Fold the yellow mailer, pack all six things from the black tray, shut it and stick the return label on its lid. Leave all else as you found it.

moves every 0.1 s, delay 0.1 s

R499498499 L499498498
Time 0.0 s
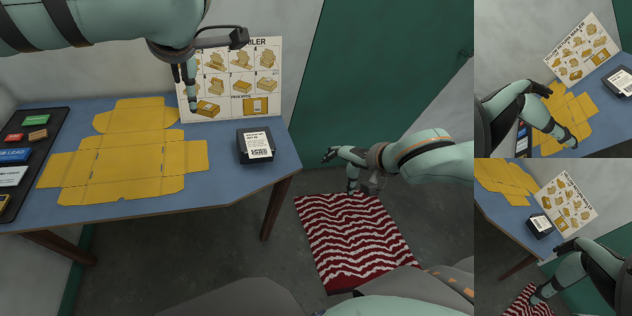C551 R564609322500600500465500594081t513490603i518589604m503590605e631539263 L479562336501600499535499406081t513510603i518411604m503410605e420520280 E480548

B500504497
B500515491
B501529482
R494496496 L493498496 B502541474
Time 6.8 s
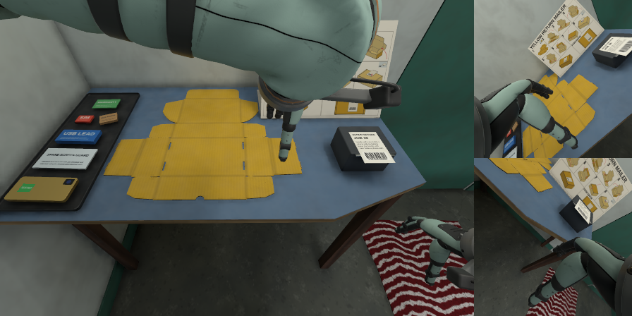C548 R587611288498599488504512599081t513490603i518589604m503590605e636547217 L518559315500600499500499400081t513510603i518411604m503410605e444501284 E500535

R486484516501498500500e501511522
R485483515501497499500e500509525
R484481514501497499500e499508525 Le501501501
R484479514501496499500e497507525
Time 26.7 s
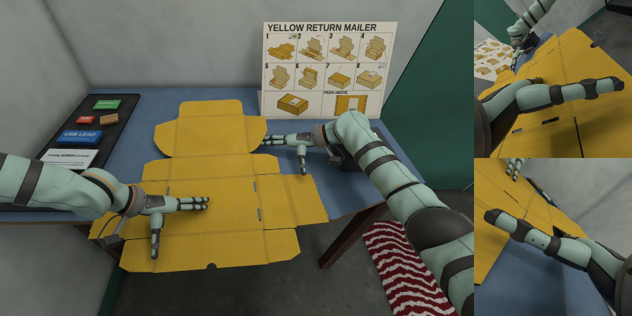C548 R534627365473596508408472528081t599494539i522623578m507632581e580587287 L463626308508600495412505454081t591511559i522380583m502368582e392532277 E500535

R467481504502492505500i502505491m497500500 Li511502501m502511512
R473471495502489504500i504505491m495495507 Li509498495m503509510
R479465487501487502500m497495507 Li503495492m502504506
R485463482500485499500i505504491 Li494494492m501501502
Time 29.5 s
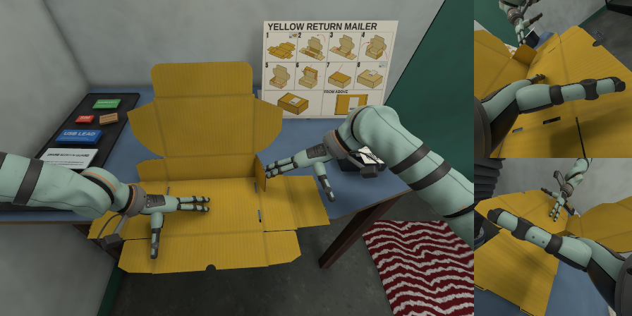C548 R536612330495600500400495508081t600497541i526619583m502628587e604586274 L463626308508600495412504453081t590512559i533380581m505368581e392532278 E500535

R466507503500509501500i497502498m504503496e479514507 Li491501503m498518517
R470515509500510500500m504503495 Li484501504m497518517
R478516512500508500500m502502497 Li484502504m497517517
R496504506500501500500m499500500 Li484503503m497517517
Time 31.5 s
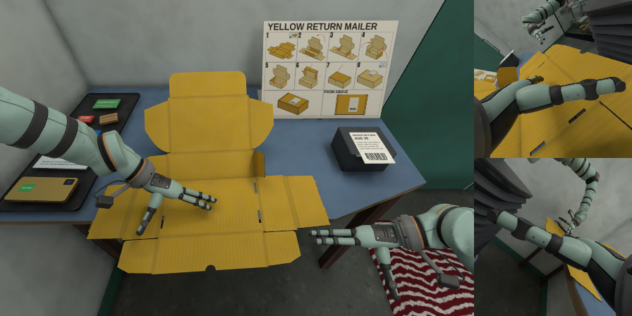C548 R559626288459591506410459512081t600496541i523621581m504627588e621600217 L464621314500599487400500498081t590513558i523379581m503369583e414519287 E500535

R500502494500500501500 L500511502m501502502e500516506
L499515500500501500500e496519505
L499516499m500500501e494520504
L499512499m499507509e498512503
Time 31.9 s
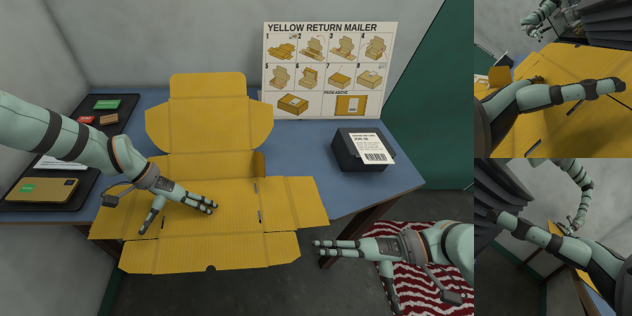C547 R559628288458591506410458512081t600496541i523621581m504627588e620601216 L465627315502599487400502501081t590513558i523377579m505365577e412527289 E500535

Li499503504m498513516e505505504
R501499501 Li498508509m497516519
Li497510511m496516519
Li497510511m495516519
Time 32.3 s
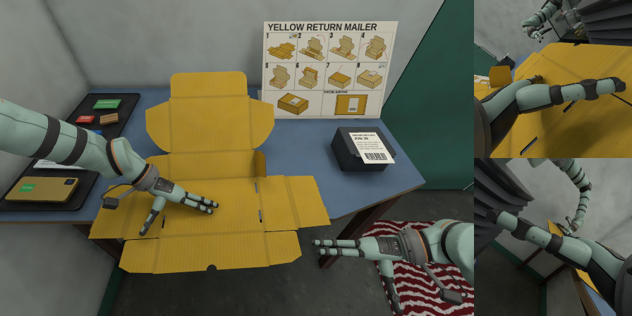C548 R559627288458591506410458512081t600496541i523621581m504627588e620600216 L465627315504599488400505501081t590513558i523378580m504366578e410528289 E500535

Li496511511m495517518
R499499501 Li497512511m495517518
R498500501 L498507499i497510509
Li498510509m496517518
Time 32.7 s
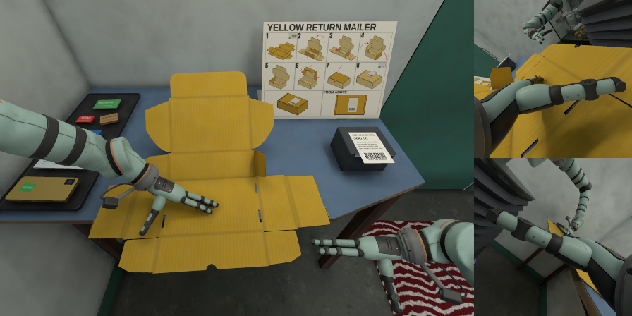C547 R559628288458591506410458512081t600496540i523621581m504627588e620601217 L465627315505599488400506502081t590513558i522380582m503367581e409528289 E500535

Li499509508
Li500508507m498517517
Li500506507m498513514
R498512502500499503500 Li500505505m498511512
R496533505501498507500 Li500504505m498512513
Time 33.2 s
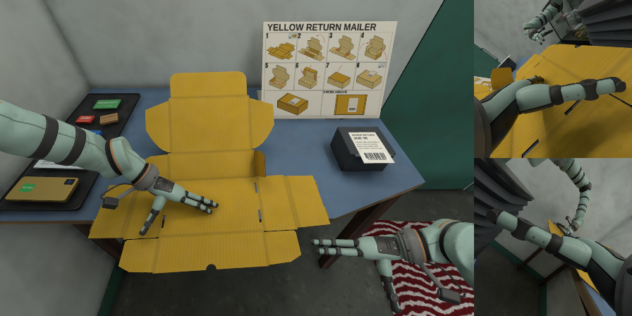C547 R559628288458590506410457512081t600496540i523621581m504627588e619602217 L465627315505599488400506502081t590513558i523380582m504367581e409529289 E500535

R488534506501498507500
R476518505 Lm498514516
R474499503500500499500 Li499507507m497517518
R480483502500499495500 Li499504504
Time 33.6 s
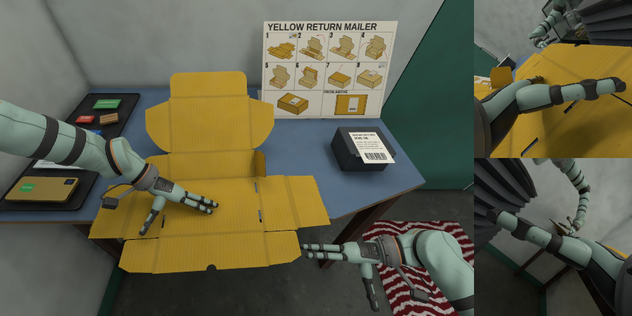C548 R552640290451587505414450510081t600496540i523621581m504628588e612609219 L465627315505599488400505501081t590513558i523379581m504366579e410528289 E500535

R488471501499498492500 Li498503503m496517518
R493465501499498490500i499500500e516483520 Li498503503m496517518
R491464501499497488500e516480527 Li498504504
R484465501499496487500m500504494e514477537 Li498505504m496517518
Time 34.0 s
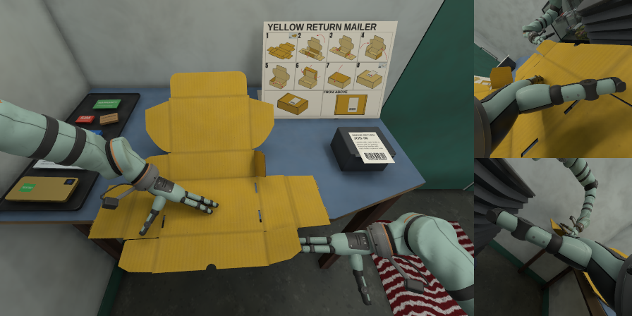C548 R547627291463593503408463507081t600496540i522620581m504627589e618602228 L465627315505599488400505501081t590513558i522379580m504366580e409528289 E500535

R477469501499495486500m500507491e507478545 Li498506505m496517518
R473475501499495485500 Li498506506
R471484500500496485500m501506491 Li499505507
R468495499500496485500m501506491 Li499506508
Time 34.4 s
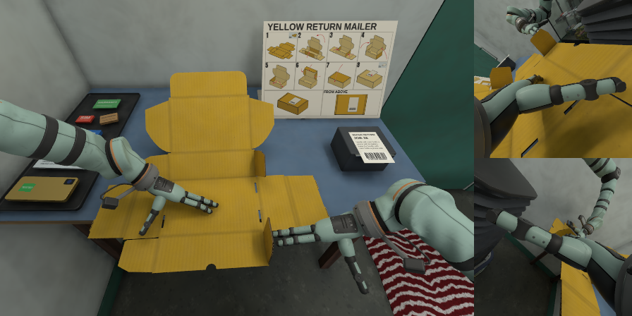C548 R538616291485599500401485501081t600496540i522620581m503632583e619593250 L465627315505599488400505502081t590513558i522380580m503366580e409528289 E500535

R469508499500497487500m501505490
R474520500500498490500m501505490 Li500507508
R489510500m500503494
R509487500500500501500m499501497e506494498 Li500506506
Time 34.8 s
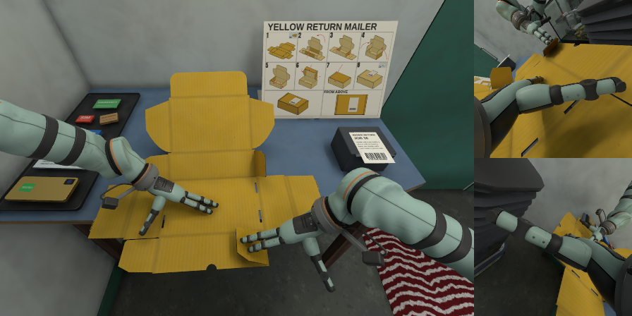C548 R527621291504600500400504497081t600496540i522620581m504636576e611593262 L465627315505599488400506502081t590513558i523379581m503367580e410528289 E500535

R523478501500500504500i501500500m499497504e518488487 Li500501501
R529482502500500506500m499495507e522487480 Li500496495
R531490500500500507500m499495506e522491472 Li500494492m497516517
R532499496499501507500m500498502e520497465 Li500495492
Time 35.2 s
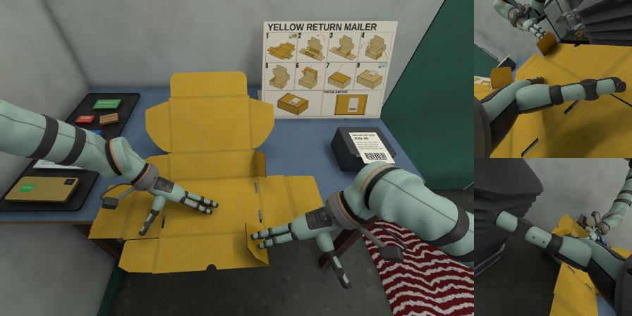C548 R536614291497600500400497498081t600496540i523620581m503631583e620588253 L465627315505599488400505502081t590513558i523378579m503366580e410528289 E500535

R526508484500502509500 Li500497494
R516517467500504512500 Li500502502
R505522463500505513500m500502497 Li500503504m496517518
R496525470501506514500
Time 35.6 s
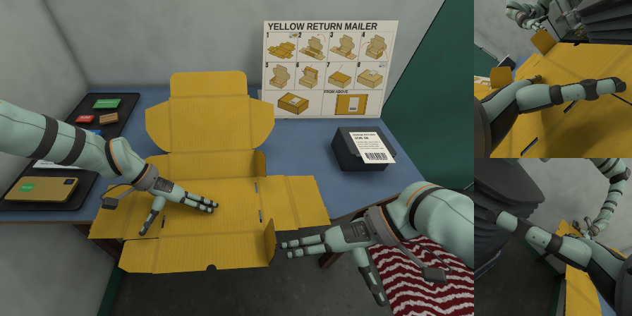C548 R545619282481598501402481502081t600496540i523620581m503628587e625593228 L465627315505599488400505502081t590513558i522377578m504366579e410528289 E500535

R486526481501506515500e477533450 Li501499499m496517518
R479527489501506516500e468536461 Li501496494
R475527493502506516500e464533466 Li502495492
R473527494502506516500e461529469 Li502496493m497517518
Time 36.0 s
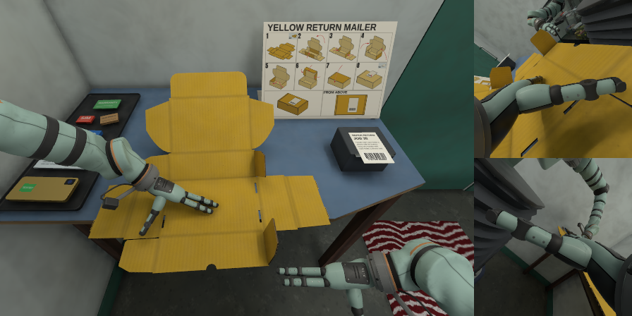C548 R538631274458590505410457510081t600496540i523620581m503628587e612608209 L465627315505599488400505501081t590513558i523376577m504366578e410528289 E500535

R471524497502506516500e458526474 Li500501501m497517518
R468521500503506516500 Li499503504
R465519505504507516500 Li499503504
R462517509504508515500 Li499500500
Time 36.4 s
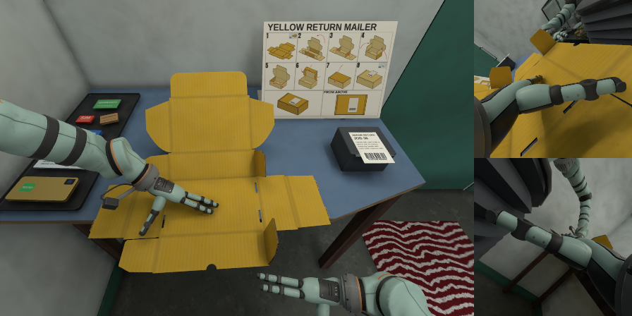C548 R523641274437576513425435515081t600496540i523620581m503628587e592619200 L465627315505599488400505502081t590513558i523377579m504366579e410528289 E500535

R461514510504507514500 Li499497496
R462510510504506513500 Li499495492
R468499509502505509500e477507506 Li499495491
R477484507501502504500e495503508 Li500499499
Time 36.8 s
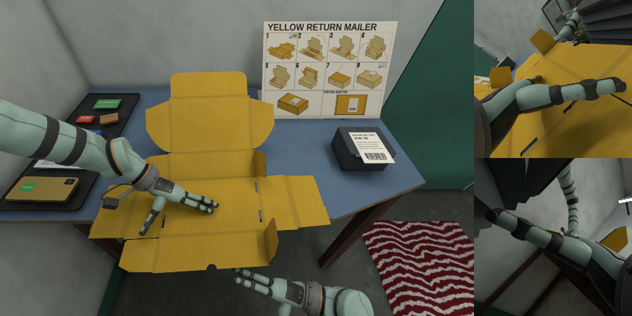C548 R506646279424560524443420518081t600496540i523620581m503628587e576625200 L465627315505599488400505502081t590513558i522375575m504365578e410528289 E500535

R489474506500499498500 Li500502503m496517518
R498470506498498494500m500504495 Li500504506
R505470508497496490500m500507491 Li500505506
R508472511496494487500m499507491 Li500504505
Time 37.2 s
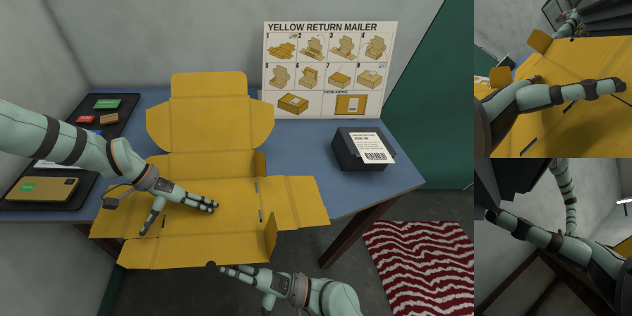C548 R502636281427565522438424519081t600496540i523620581m504623592e583624207 L465627315505599488400505501081t590513558i522376578m503366578e410528289 E500535

R509474513496493485500 Li501504504m498517518
R509476514496494485500m496507491 Lt500501499i502506506
R508478515497495484500m494507491 Li502507507m499517518
R507479517497494484500m491507491e516485553 Li501509509
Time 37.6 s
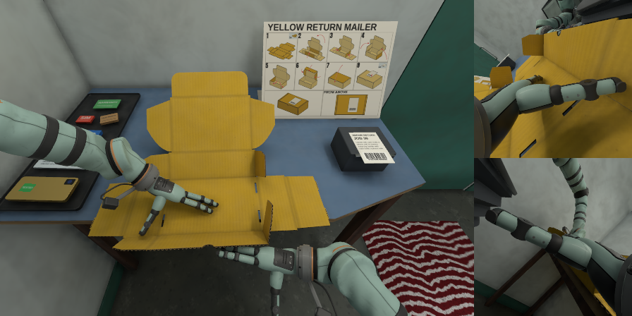C548 R506627287443582511420442516081t600495540i523620581m506623592e596620229 L465627315505599488400505501081t590513558i523379580m503366579e410528289 E500535

R506482516497495486500m489507491 Li501509509m499517517
R505486514497496488500m487506491 Li500509510m500517517
R507487509498497491500m486506491 Lt501500497i499509510m499517517
R509488502499498495500m487506491 Lt501501497i498509510
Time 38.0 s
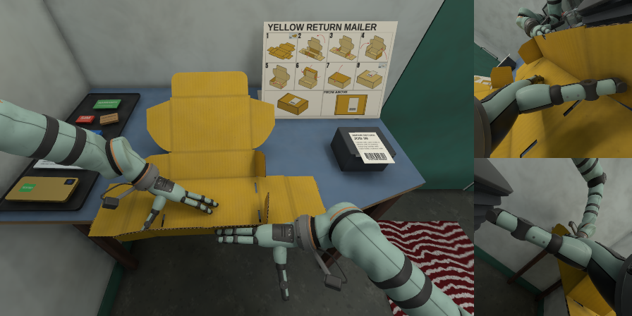C548 R510620292462592505408461510081t600495540i523620581m503624591e600612247 L465627315505599488400505501081t590514558i524380582m504367580e410528289 E500535

R517484495499498497500m489506491 Li497509509
R528475490499497497500m493506491 Lt500500499i496508508
R537475495499497498500m500506491e530475497 Lt499501500i496503502m498516516
R542482507498497501500m507507491e526479491 Li497500499
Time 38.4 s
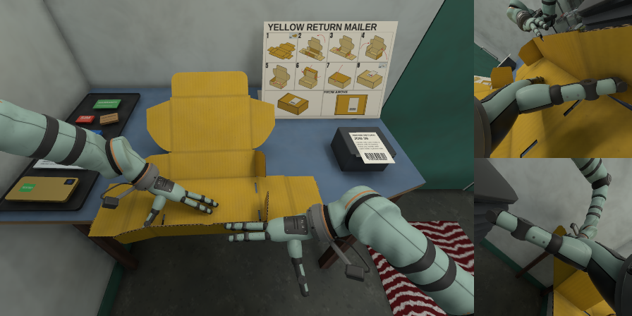C548 R519612290467594503406467505081t600495540i523620581m495629585e611603248 L465627315505599488400506501081t590514556i522380582m503368581e410528289 E500535

R545487515499496503500m509504495e522482489 Lt501500499i498499498m499515515
R546489519499496504500m506500500 Lt502499499i499501501m500515516
R534492515500498504500m502496505 L499507498500500506500i499503503m500514516
R515497506500499502500 L499506498i500504505m500514516
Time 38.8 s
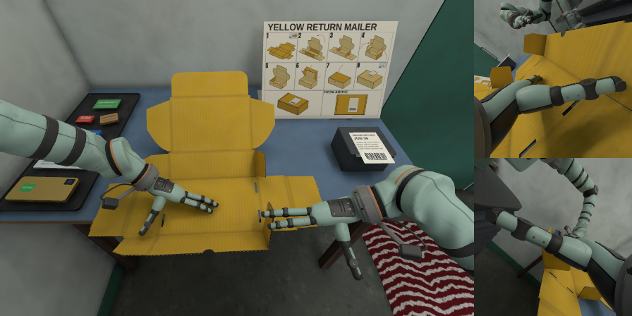C548 R538606296463593500407463501081t600495540i523620581m503632581e619596244 L465627315505599488400505501081t592510558i522378579m503366579e410528289 E500535

R503499501 Li500506507m500516517
Li501507509m501517518
Rm500499501 Li501508510
Li501509510m500517518
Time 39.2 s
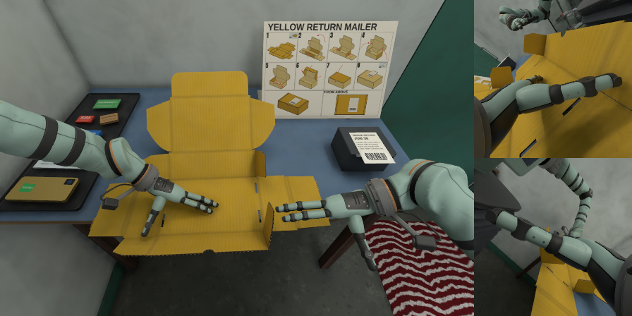C548 R540606297462593500407462501081t600495540i523620581m503629585e619596244 L465627315505599488400505501081t592509558i523379581m504367580e409528289 E500535

Li500508508
R501500500 Li500503503m499517517
Li500497496m499518517
Li500494492
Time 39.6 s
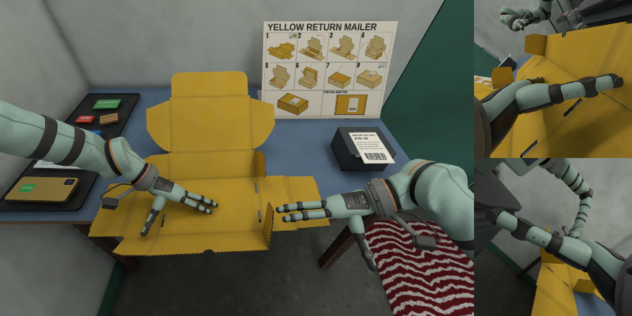C548 R540606297462593500407462501081t600495540i523620581m503629586e619596244 L465627315506599488400506501081t592510558i523380583m504368581e409528289 E500535

Li499494492m499518517
Li499495491m498517517
R499498500499501500500t493494516i497484514m500478516 Li499500499
R496497505494505502500t474491540i495454524m500452520 Li500503504
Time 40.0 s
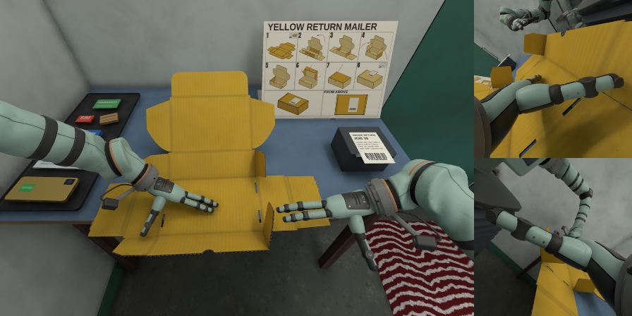C548 R540606297462593500407462501081t599495540i523620582m503628586e619595244 L465627315505599489400505501081t592510557i522374575m504366579e409528289 E500535

R494495511490508503500t450494554i495453521m500453516 Lm498517518
R493494513488510504500t428507547i497466510 Li501501502
R492494513488510504500t436514527i499483502m500489500 Li502498497m499517518
R492494513488510504500i500494500m500491499 Li503496494m500517518
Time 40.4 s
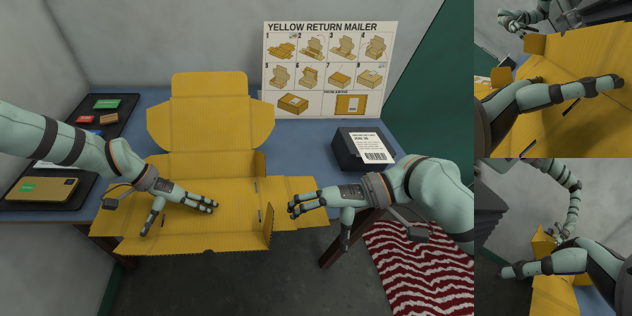C548 R538604301457590491410459518073t540490600i518572605m504579606e618595248 L465627315505599489400505501081t592511557i522377579m503366579e409528289 E500535

R493494513488510504500t484510502i500496500m500488500 Li503497494m500517518
R493494512489510505500t495507499m500493500 Li500502502m500517518
R493495512489511505500t498506499m500495500 Li498504506
R493495512488511504500t499508499m500498500
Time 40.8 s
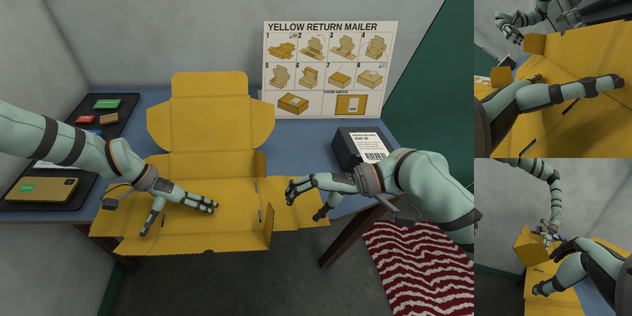C548 R534602307449584482418459539051t513504605i517567605m504569605e616595251 L465627315505599489400505501081t592511557i524377578m504366578e410528289 E500535

R493494513488510504500t500502500i500496500m500497500 Li498500499m499517518
R493494513488510504500t501516498i500488498m500492498 Li497498497
R492494512488510504500t500503500i500501500m500499500 Li497497495
R493494512489510504500t501512499i500496500m500498500 Li498495491
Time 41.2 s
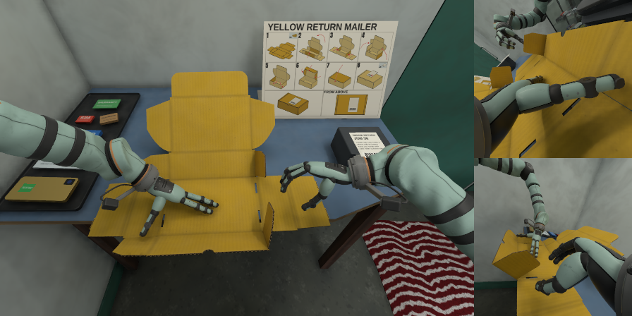C548 R531600313441577475428464559035t513514604i517560605m504563604e615594255 L465627315505599489400505501081t592511557i522377578m504366579e410528289 E500535

R493495512489510504500t500496501i500507501m500504501
R493495512488510504500t500496500e495502507 Li501499498
R493494512488510504500 Li502503504
R493494512488511504500 Li502503505
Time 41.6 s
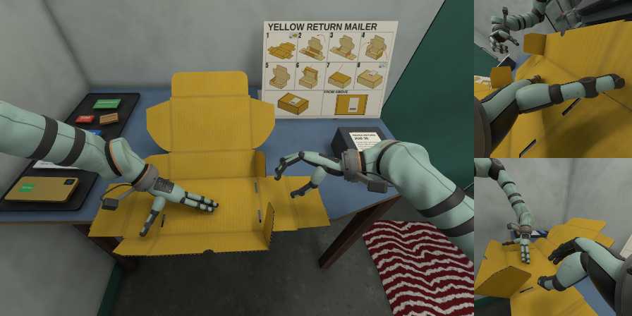C548 R527597318433568471440473575040t513513605i517566606m504566605e613593258 L465627315505599489400505501081t592511557i521375576m504366579e409528289 E500535

R493495512488511504500
R493495512488510504500 Li502499499
R493494511488510504500 Li502499498
R493494511489510504500 Li502499497m499517518
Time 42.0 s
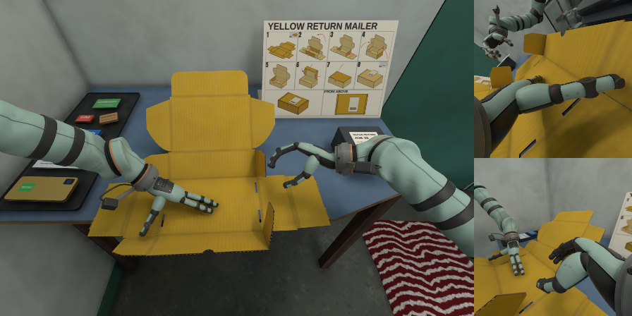C548 R524595323424558470454485588042t513512604i517567606m504567605e613591261 L465627315505599489400505501081t592511557i523376578m504366579e410528288 E500535

R492495512489510504500 Li501500499
R492495512488510504500 Li500497496
R493494511488511504500 Li499496493
R493494511488511504500 Li498495491m498517518
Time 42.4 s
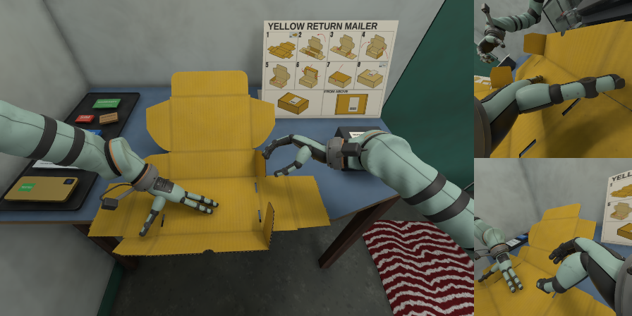C548 R520592329416547473469500595042t513512604i517567606m504567605e611589265 L465627315505599489400505501081t592511557i524376577m504366579e410528288 E500535

R493495511488510504500 Li499501501
R493495511488510504500 Li500503504
R493495512488510504500 Li501503505m499517518
R492494511489510504500 Li501501501
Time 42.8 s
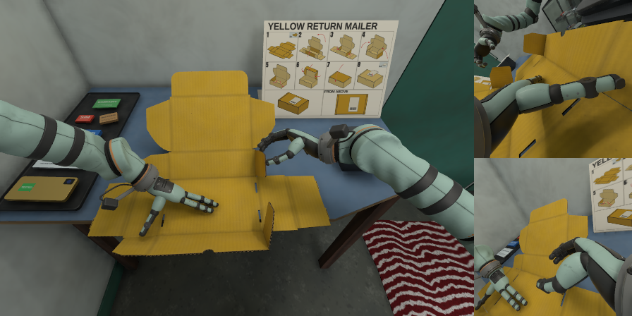C548 R517590334410537478483517597042t513512604i517567606m504567605e610586269 L465627315505599489400505501081t592511557i522377579m503366579e410528288 E500535

R492494511489510504500 Li501498498
R493495511488510504500 Li501499498m500517518
R493494511488511504500 Li501500500
R492494511488511504500 Li500501501
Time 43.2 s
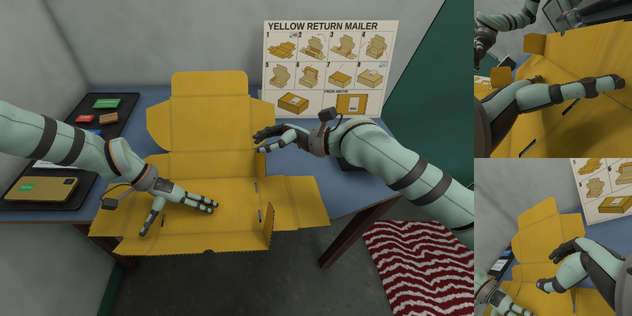C548 R513588340405528486497534594042t513512604i517567606m504567605e607584273 L465627315505599489400505501081t592512557i523377578m504366579e410528288 E500535

R492494511487511504500 Li500499499
R492497512487511504500 Li499498496
R492500513487511504500 Li499496493
R493504512490509504500 Li499496493
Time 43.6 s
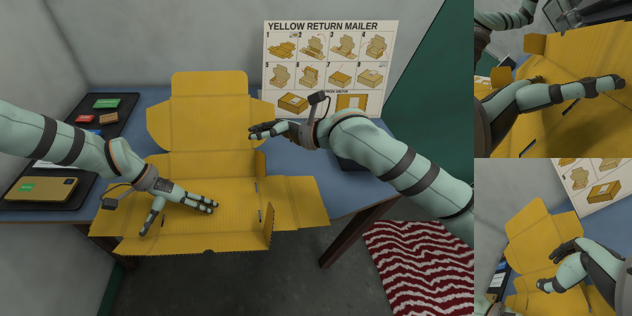C548 R509586345402521498509552585042t513512604i517567606m504567605e602583277 L465627315505599489400505501081t592512557i523376577m504366579e410528288 E500535

R496511510493506502500 Li500500499m499517518
R498521508 Li500502503
R499528505 Li500503504
R500527498501501501500 Li501501502
